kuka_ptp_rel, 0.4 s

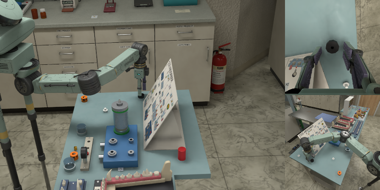R joints 13 99 -84 81 -82 97 -114, 743 271 51, 0 0 -100, -5 100 0, 54. Torso joints 612. Base. Camera 1232 -1505 1090, -23 83 -50, 97 24 -3

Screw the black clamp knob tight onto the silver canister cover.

PTP_REL {A1 0.09, A2 -1.07, A3 -0.92, A4 0.39, A5 -0.86, A6 -0.90, A7 -0.05}
